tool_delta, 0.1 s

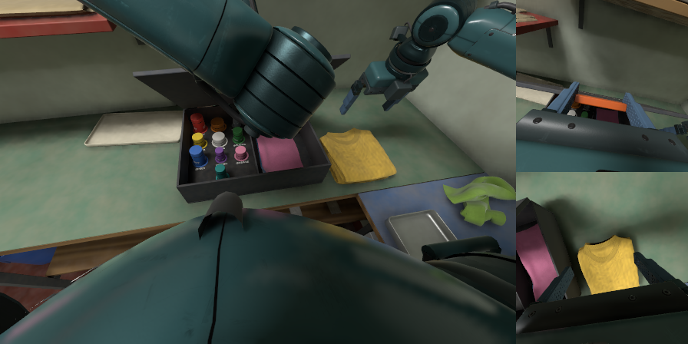R 284 303 420, -3 96 27, 99 0 12, 110. L -16 139 332, -17 28 95, 98 0 17, 80. Base. Head -8 55. Camera 459, 0 82 57, 100 0 0

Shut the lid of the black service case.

R500500499 L479500488500491500497 B500500500 E500500
